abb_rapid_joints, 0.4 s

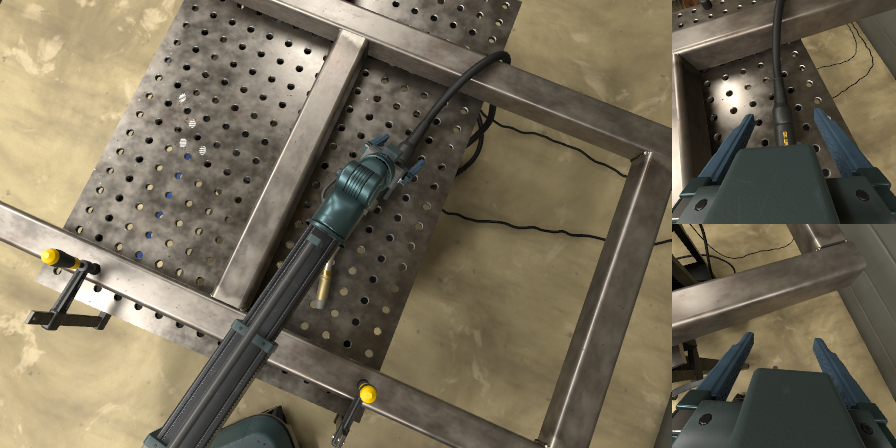R joints -18 24 29 0 -52 0, 622 13 1040, 58 19 -79, 31 -95 0, 80. L joints 34 185 174 4 -49 -6, 817 670 1048, 57 32 -76, 49 -87 0, 80. Torso joints 739. Camera 547 374 2110, 8 19 -98, 92 -38 0
T_ROB_R: MoveAbsJ [-17.7,24.1,29.1,0.1,-52.2,-0.3], vmax, fine, tool0;
T_ROB_R: g_MoveTo 80.0;
T_ROB_L: MoveAbsJ [33.9,184.7,173.9,4.2,-49.2,-6.4], vmax, fine, tool0;
T_ROB_L: g_MoveTo 79.7;
Set_torso [739.4];

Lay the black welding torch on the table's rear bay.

T_ROB_R: MoveAbsJ [-17.7,25.5,30.4,0.1,-52.9,-0.3], vmax, fine, tool0;
T_ROB_L: MoveAbsJ [33.9,186.1,175.3,4.0,-49.9,-6.3], vmax, fine, tool0;
Set_torso [749.4];
